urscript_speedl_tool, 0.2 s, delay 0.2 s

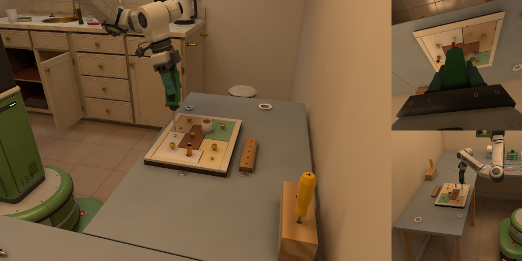R -73 351 928, 25 96 -7, 27 0 96, 46. Base. Camera 560, 0 48 88, 100 0 0

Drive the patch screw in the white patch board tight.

speedl(in_tool([0.001, 0.000, 0.005, 0.00, 0.00, 0.00]), a=5)
rq_move(156)
set_base([0.000, 0.000, 0.00])
